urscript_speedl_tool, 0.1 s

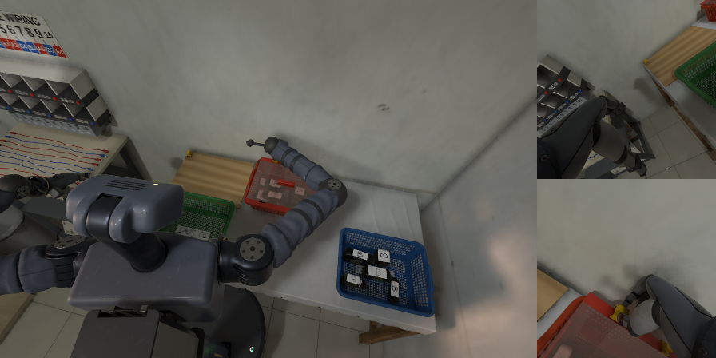R 52 900 805, 6 100 6, 23 -7 97, 2, tips 16 34 123, 17 57 125, 6 45 63, -10 42 56, -22 42 51. L -667 788 503, 0 100 0, -19 0 -98, 96, tips 15 12 123, 21 -106 124, 4 -106 125, -13 -107 122, -28 -104 102. Base. Camera 1780, 1 80 60, 100 -2 0

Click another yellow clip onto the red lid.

speedl(in_tool([0.004, -0.004, 0.020, 0.00, 0.00, 0.00]), a=5) # right
rq_move(255) # right
set_thumb([0.000, 0.000, 0.000]) # right
set_index([0.000, 0.000, 0.000]) # right
set_middle([0.000, 0.000, 0.000]) # right
set_ring([0.000, 0.000, 0.000]) # right
set_little([0.000, 0.000, 0.000]) # right
speedl(in_tool([0.000, 0.000, 0.000, 0.00, 0.00, 0.00]), a=5) # left
rq_move(0) # left
set_thumb([0.000, 0.000, 0.000]) # left
set_index([0.000, 0.000, 0.000]) # left
set_middle([0.000, 0.000, 0.000]) # left
set_ring([0.000, 0.000, 0.000]) # left
set_little([0.000, 0.000, 0.000]) # left
set_base([0.000, 0.000, 0.00])
